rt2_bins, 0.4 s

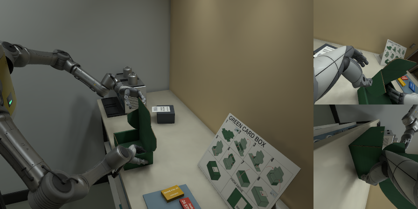R 653 -125 852, 78 2 -62, -3 100 0, 5, tips 18 44 133, 24 66 134, 6 65 134, -11 65 131. L 686 147 1024, 0 -87 -49, -100 -2 4, 48, tips 13 -17 134, 25 -82 135, 7 -82 135, -12 -82 132. Base. Camera 376 -1119 1651, 29 85 -43, 95 -32 -1

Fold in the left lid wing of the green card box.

0 128 128 128 128 128 128 254 128 128 128 128 128 128 128 128 128 128 128 128 91 134 106 174 136 141 166 129 126 128 128 129 128 128 129 128 128 132 128 128 128 128
